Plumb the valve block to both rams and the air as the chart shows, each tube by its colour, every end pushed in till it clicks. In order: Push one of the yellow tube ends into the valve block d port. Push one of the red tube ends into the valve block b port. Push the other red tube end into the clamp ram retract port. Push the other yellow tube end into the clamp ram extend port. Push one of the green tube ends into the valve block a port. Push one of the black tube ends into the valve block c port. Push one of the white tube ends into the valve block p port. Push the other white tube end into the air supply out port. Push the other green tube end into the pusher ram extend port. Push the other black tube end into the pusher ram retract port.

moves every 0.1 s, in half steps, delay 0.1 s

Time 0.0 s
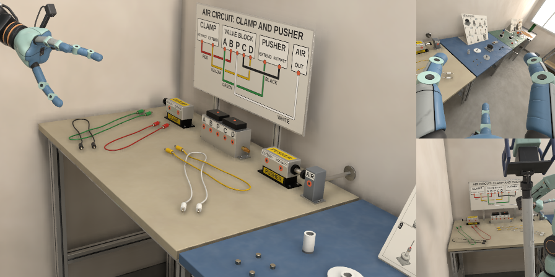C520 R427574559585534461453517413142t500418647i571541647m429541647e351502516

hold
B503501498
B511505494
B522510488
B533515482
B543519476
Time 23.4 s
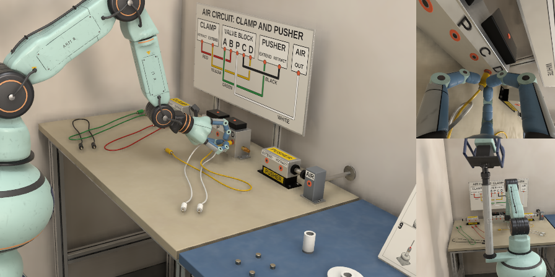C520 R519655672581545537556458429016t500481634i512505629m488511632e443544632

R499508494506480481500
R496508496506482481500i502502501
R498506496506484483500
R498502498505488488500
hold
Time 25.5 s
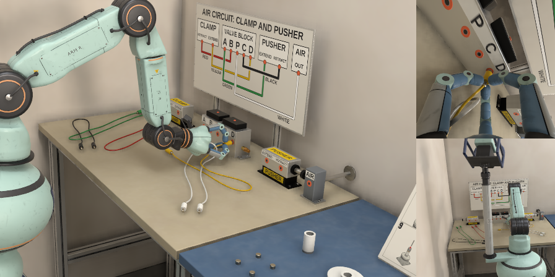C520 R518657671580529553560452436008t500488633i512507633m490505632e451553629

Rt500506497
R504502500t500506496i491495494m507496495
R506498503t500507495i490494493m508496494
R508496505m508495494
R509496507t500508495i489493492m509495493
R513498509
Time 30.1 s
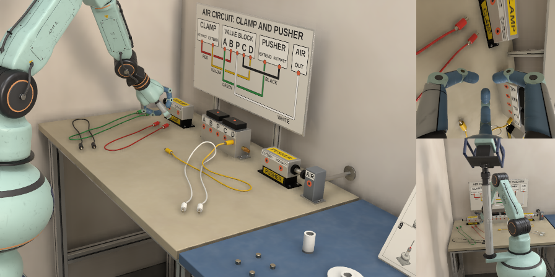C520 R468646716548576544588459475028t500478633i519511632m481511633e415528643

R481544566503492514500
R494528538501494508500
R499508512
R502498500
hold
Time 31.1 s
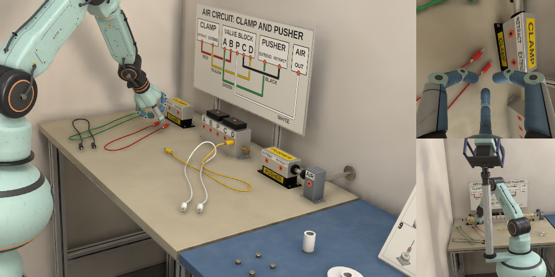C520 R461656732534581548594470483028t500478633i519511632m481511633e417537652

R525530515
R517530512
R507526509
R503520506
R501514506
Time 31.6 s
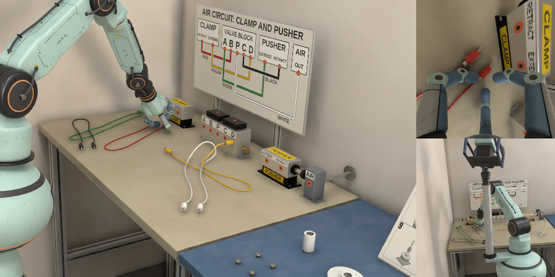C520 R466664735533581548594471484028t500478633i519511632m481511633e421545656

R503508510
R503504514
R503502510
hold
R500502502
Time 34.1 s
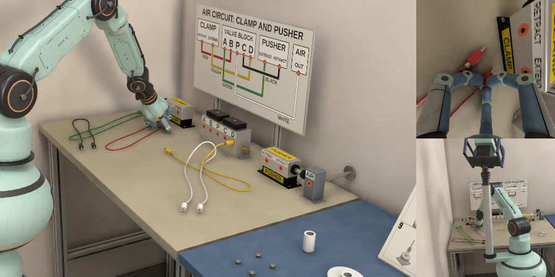C520 R466666738533581548594471484009t500486633i508505629m488509633e421548657

R498462500t500505497i499500500m505495495
R500454500
R500470500
Ri499499500
R500500500
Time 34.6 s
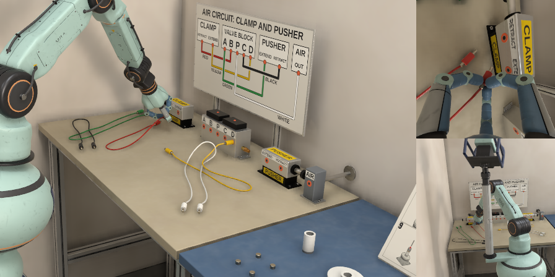C520 R466658738534581549594470484008t500487633i507504629m489509633e419542654

hold
hold
R504476484500504498500
R510456463500506498500
R517456437499514494500
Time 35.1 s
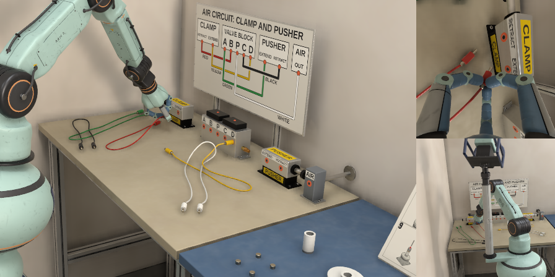C520 R467656737535581548594470483008t500487633i508504629m489509633e419540653

R523472416495522491500
R528484408497524488500
R532494409499524486500i497498498m506494495
R536502411503526486500t500506496i496498497m507494494
R539508414507524489500
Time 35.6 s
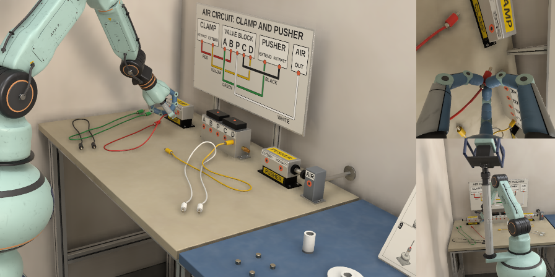C520 R474648716549577540586462467008t500487633i508504629m489509633e417530644

R547516420513522491500
R554522427517522492500t500505497i497499499m506494495
R560526444517520494500t500504497i499499500m505495496
R562528464515516496500
R554524486511512495500
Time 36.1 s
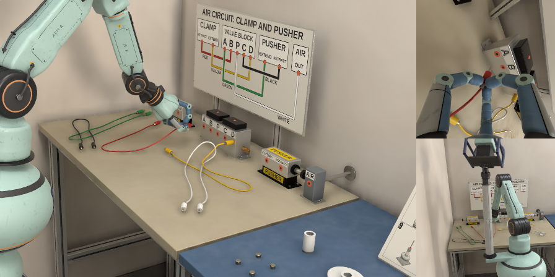C520 R488652696563568538575461446008t500487633i507504629m489509633e424531639

R540520502509512493500
R521512508509520487500
R509508507512524483500
R502502502507516489500t500505497i497499499m506494495
R500500500t500504497i498499499m505495496
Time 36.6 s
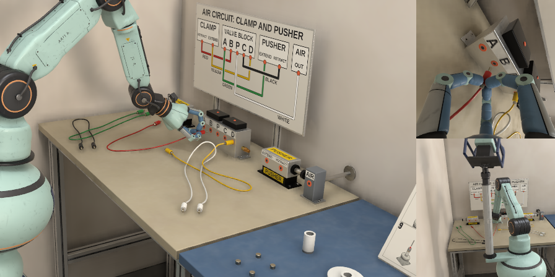C520 R498656695574558533561462431008t500487633i507504629m489509633e429540645

R500500500500502498500
hold
hold
R501496506
R505492511
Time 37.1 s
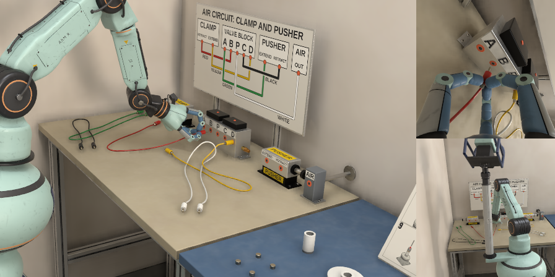C520 R498656695576556532558461429008t500487633i507504629m489509633e429541646

R507494509500502500500
R508498505
R506502503
R506504501
R506504499
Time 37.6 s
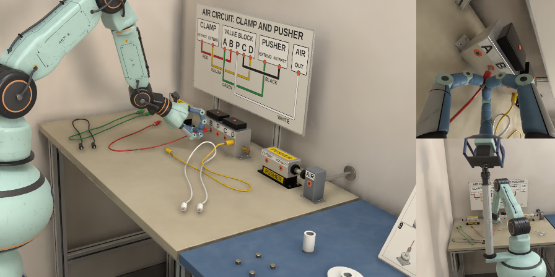C520 R499655697577556531558461428008t500487633i507504629m489509633e429541646

R506504499
R504502500
R502498502
hold
hold
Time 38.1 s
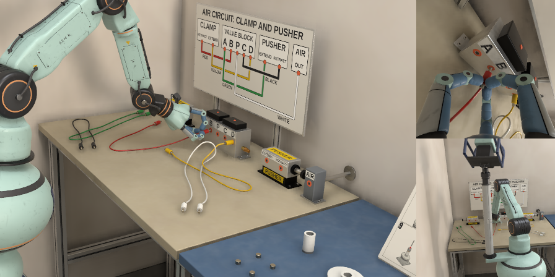C520 R500656697577556531558461428007t500487633i507504629m489508633e430542646

hold
R504500502500498500500t500506497i496497497m507494495
R506500503t500507496i495497496m508494494
R506500503500496500500i494496496m509494493
R508500503t500508495i494496496m511493492
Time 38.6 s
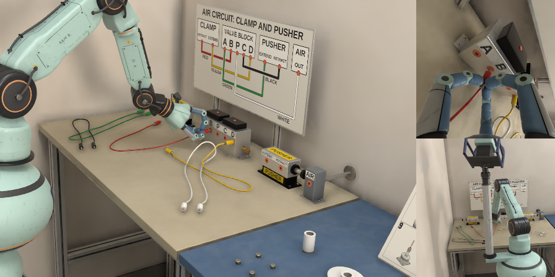C520 R501656697576556532559461429007t500487633i507504628m489508633e430542646

R510498503t500509493i493496495m512492490
R512498505t500510493m513492490
hold
R506500505
hold
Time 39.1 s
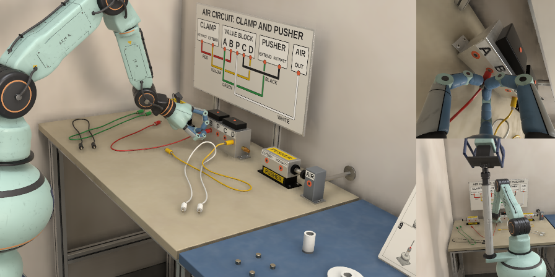C520 R502656698576557533559461430007t500487633i506504627m489509633e430542646

hold
hold
R504500500503494488500t500507495i497498499m510493492
R502502498508486479500t500506496i499499501m508494494
R500506498511484475500t500505497i500500502m506495495
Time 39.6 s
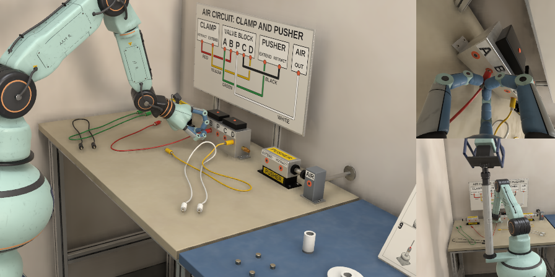C520 R502656698578552536559459431007t500487633i506504627m489509633e431543646

R498504498511484475500t500504497i501501502m505496496
R498506498511482475500t500503498i502501502m504497497
R498506496511484475500i502501502m503497497
R498504498508490485500t500502499m502497498
R500502498503496494500
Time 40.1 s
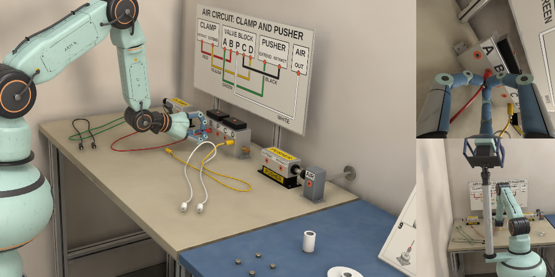C520 R501656697580530551560453435008t500487632i509505630m490508632e437551647

Rt500501499m501498499
hold
Rt500502499m502498499
Rt500505497i496498497m506496496
Rt500509494i491495493m511494492
R504502502t500513491i486492488m516490486
R508500505i485492487m517490486
R513500507t500514490i484491486m518489485
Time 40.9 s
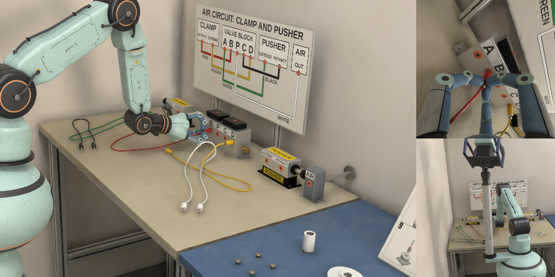C520 R501656697580529552560452436008t500487632i509505630m490508632e438553647

R519500510t500516489i482490484m520488482
R523500512t500517487i480489482m522487480
R527498515t500518486i480488481m523485477
R527498515
Rm523485478
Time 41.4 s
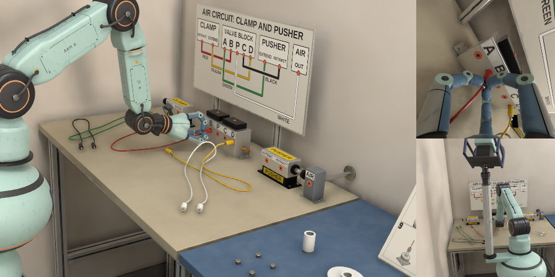C520 R502656698580530552560452436008t500487631i509505629m489508632e438553647

R517500510
R506500503
R500500498
R496502496
R496502496
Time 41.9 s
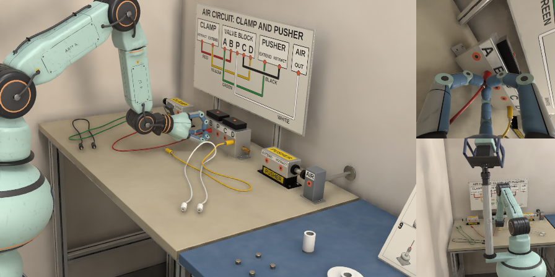C520 R503656698580529552560452436008t500487632i509505630m489507632e438553647

hold
hold
R500502498t500510493i489494492m513492489
R500502500t500500499i499500500m501500500
Rt500498500i502501500m498501500
Rt500495500i504502500m496502500
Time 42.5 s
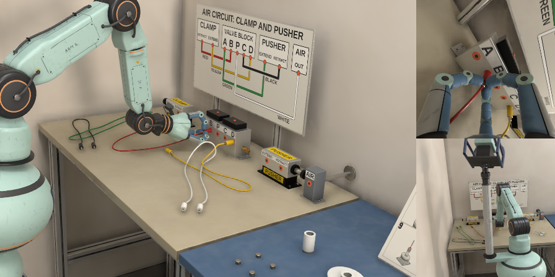C520 R502656698580529552560452435008t500487633i509504630m490507633e438553647

R498500498t500493500i507504501m493503500
R494494495t500495500i506504502
R490486495498500504500t500498500
R489478493493500509500
R485468490488500517500i501501501m500500499
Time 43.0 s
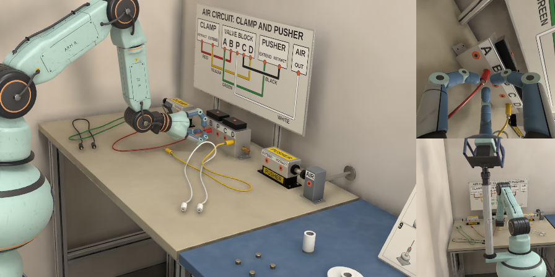C520 R501654697579532552561453436022t500480633i516509632m483510633e437551647

R479458490486500521500t500498500i503502501m498501499
R460458498484498516500
R443460510481496510500t500498500
R430470531477492508500
R425478548473490509500
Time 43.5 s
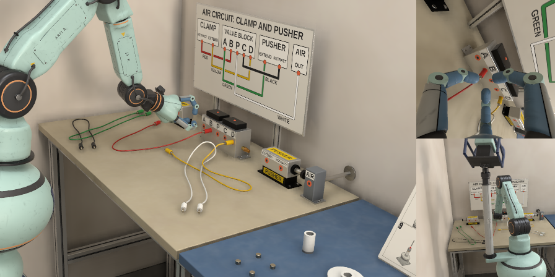C520 R492645696574547548567452443027t500479633i518510633m482511632e427534640

R425488560474488513500
R429494567478486516500
R433500567480484516500
R434504569484482518500
R438510572490480521500
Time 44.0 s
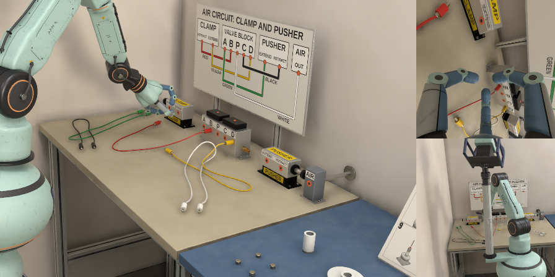C520 R470643713561567543580451465027t500478633i519511633m481511632e414527643

R442514574492480523500
R446522575495478524500
R454530576497478524500
R469540565498484518500
R484546555501488512500
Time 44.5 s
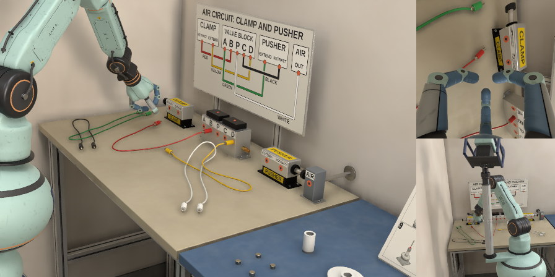C520 R455649733537579548593466483027t500478633i519511633m481511632e412531649

R495532532501494506500
hold
hold
hold
hold
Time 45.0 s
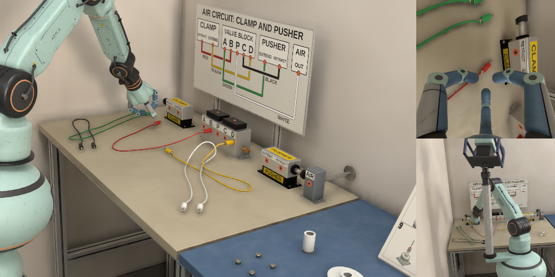C520 R453655738532581549595470487027t500478633i519511633m481511632e413537654

hold
R511512509
R520526520500502500500
R522532524500504502500
R520530524
R514528520500502500500
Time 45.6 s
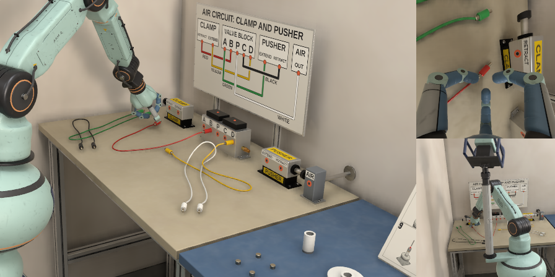C520 R456659742533581549595471485027t500478633i519511633m481511632e415542657

R509526513
R503520508
R502516504
R502508502
hold
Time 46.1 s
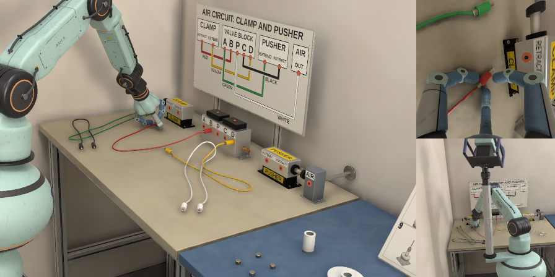C520 R458666745533581548594471485027t500478633i519511633m481511632e417549661

hold
hold
R500500500t500506500i495498500m504497500
R500500498500502500500
R500502500i495497500
R500504500t500504500i496497500m504497500
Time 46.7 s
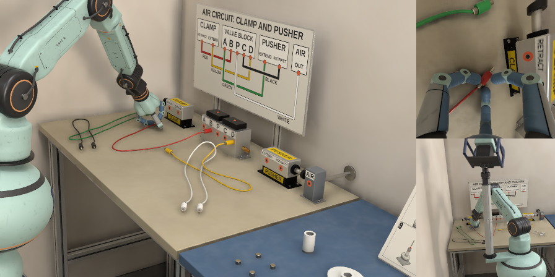C520 R459666744533581548594471484019t500483633i515509633m484509632e417549661

R500508500t500503500i496497500m504498500
R502510500t500504500i495497500m504498500
R502510500t500502500i499500500m504497500
R502512502t500501498i496498497m502498498
R500514502t500502497i494496495m504497496
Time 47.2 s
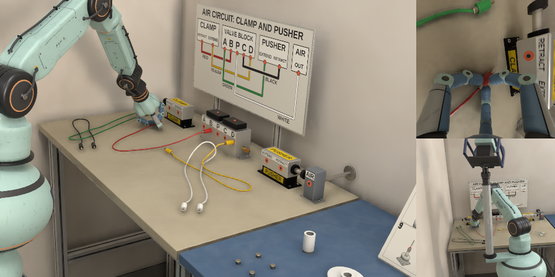C520 R459667744534581548594471483013t500486633i513508633m488508633e417549661

Rt500502498i494496496
R502514502
Rt500503498m505496496
R502510502
R502508502m505495496
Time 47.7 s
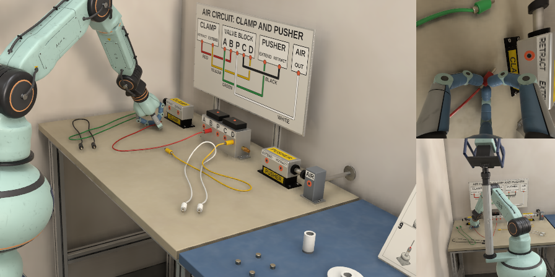C520 R459667744534581548594471483011t500487632i511506630m488508632e417549661

R502502502
R502496502t500504497m506494495
R500484504t500505496i495498499m507494494
R500472502t500504497i497499500m506495495
R500460500i500500502m504496497
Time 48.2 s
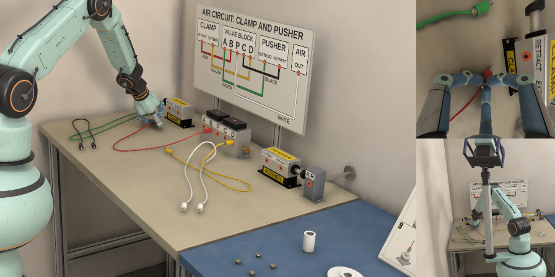C520 R459665745533581548594471484008t500486632i509505630m489507631e417548661

R500458500t500502500i499499500m502498500
R500472500t500503499i498499499m502498499
R500490500m502498499
Rt500502499i499499499m501498499
hold
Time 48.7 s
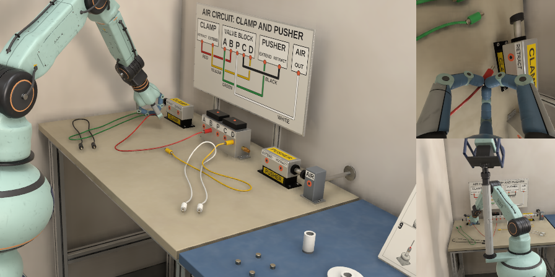C520 R459658745533581548594471484004t500488631i507504630m491507631e415543658

hold
R500504504
R501508508
R501514508500502498500
R501520506
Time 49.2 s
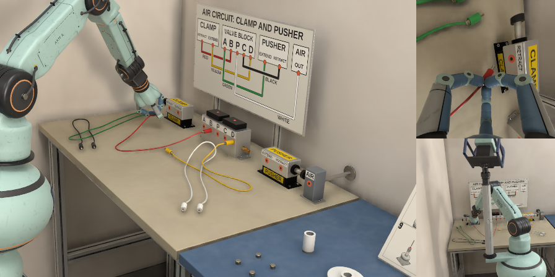C520 R459659746534581548594471483004t500488632i507503630m491507631e416544659

R501528506500502500500
R502532504
R500526500
R500516500
Rt500501500m500499500
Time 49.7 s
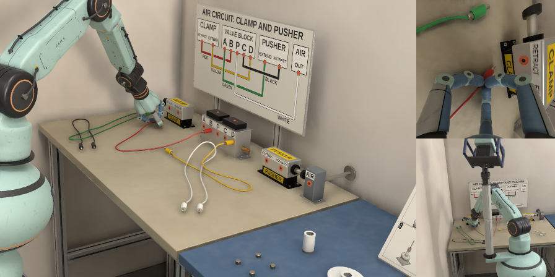C520 R459666746534581548594470482004t500488632i507503629m491507631e416549662

R500500500t500499500i501501501m499501500
Rt500497500i503502501m497502500
R500498500t500494500i505503501m495503500
R500498500t500491501i510506502m492504501
R500496500i509506502
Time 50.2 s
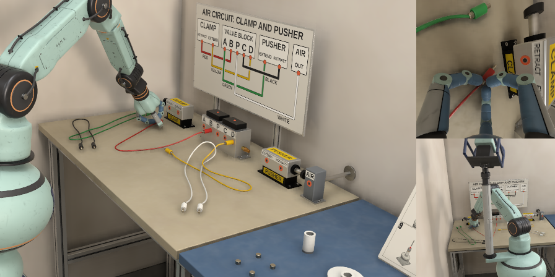C520 R459666746534581548594471482012t500484632i510505630m488509631e416550662

R500488500i507504502m495502501
R498478498i504502501
R493470491i502501501
R488468485
R491480487
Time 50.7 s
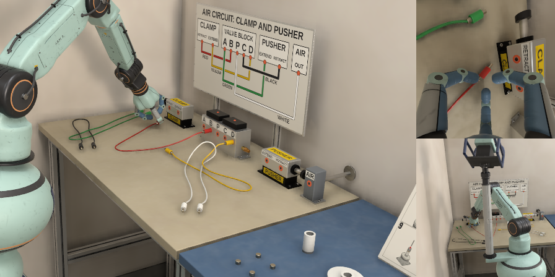C520 R458661745534581548594470482027t500478633i518510632m482511632e416546660

R497494494
hold
hold
R507508509500490500500
R514516518500478500500
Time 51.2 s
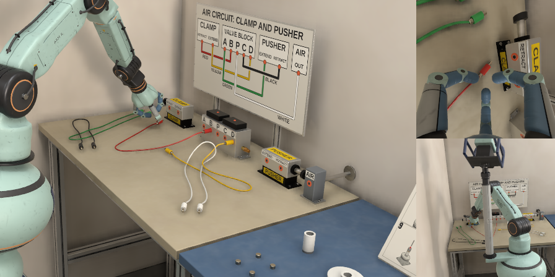C520 R457659744534581548594470483027t500478633i519510633m482511632e415544658

R516520520500476500500
R512520517500486500500
R507522511
R503520506
R502516504
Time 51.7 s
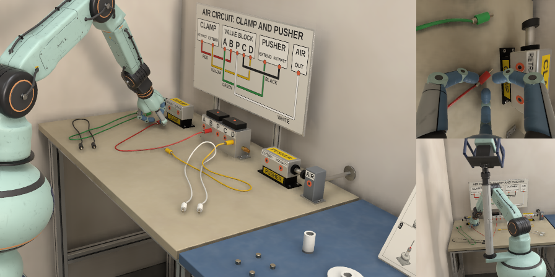C520 R460665748528581552595470496027t500478633i519511633m481511632e419549660

R502508502
hold
hold
R500500500500498500500t500505500i496498500m504497500
hold
Rt500505500i495498500m504497500
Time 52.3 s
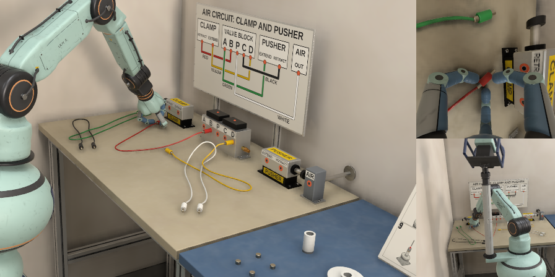C520 R460666748527581552596471496025t500479632i518510633m482511632e419551661

R502504502t500504500i495497500m504497500
R502506502t500503500i496497500m504498500
R500508500t500504500i496497500m504498500
R502510500t500499500i495497500m499500500
R502510502t500501499i497498498m502498498
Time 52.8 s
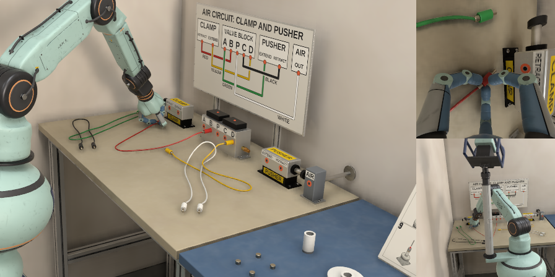C520 R460667748527581552596471496013t500485633i512507633m488508633e419551661

R502512502t500503497i494497496m504497496
Rt500503498i495498497m505497497
R500514500
Rm505496497
R502510500
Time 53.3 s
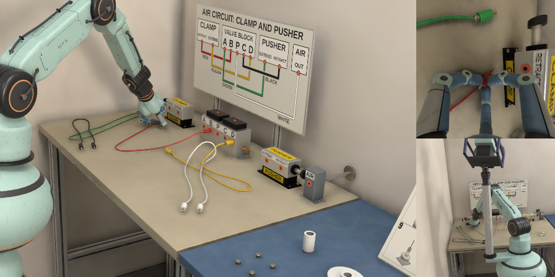C520 R460667748527581552596471496012t500486632i511506631m488508632e420552661

R502506500
R502502502t500503498m505495496
R502494502t500504497i495497498m506494495
R502484502
R502472502i497498499m506494495
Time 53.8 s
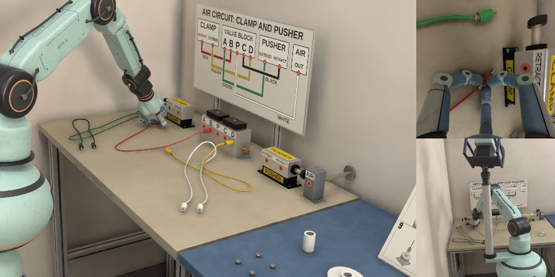C520 R460666748527581552596471496010t500486632i509506631m488508632e419551661

R500460500t500504498i500500501m504494496
R500456500e496472485
R504470504m504495496e494488485
Rt500504497i498499498m505495495
R496468502502498498500t500503498i498499499m505496497
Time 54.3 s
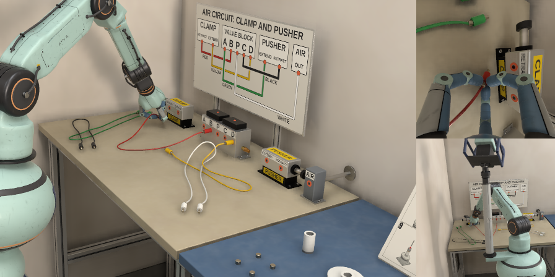C520 R461662748527582551596471496008t500486632i509505632m489506632e419547659

Rm504497497
R504504502
R496488502498508502500
R488476501498516502500
R488480503496522502500
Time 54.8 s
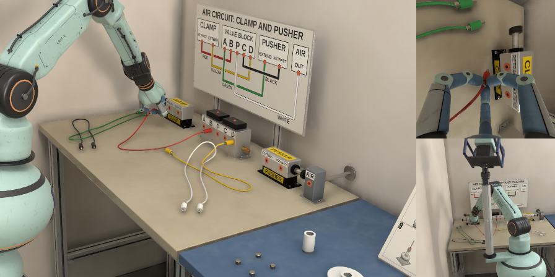C520 R460657749527581551596471495008t500487632i509505632m489506632e417545658

R490492503494526499500
R489496505496528498500
R491498505499528494500
R491500505501528490500
R493502505505530486500
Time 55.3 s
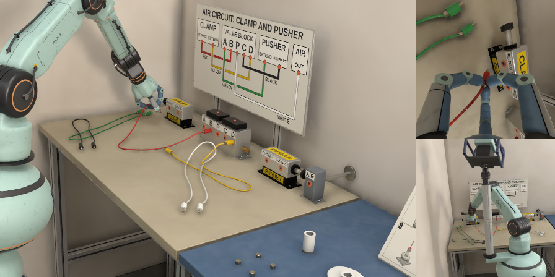C520 R457654749540582541591469474008t500487632i509505632m489506632e412544661

R495502508510530485500
R497504508514528483500i498498498
R501508510520524482500
R505510513522522480500
R509512513520514480500t500504498i497497498m505497496
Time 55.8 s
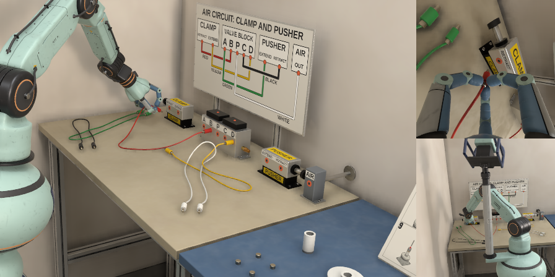C520 R457654751560571537577462448008t500487632i509505632m489506632e406549666

R509510509518504478500t500504497i496497497m506496495
R506508503517498474500
R502504500517496470500
R500504500520496466500
R498506500522496466500
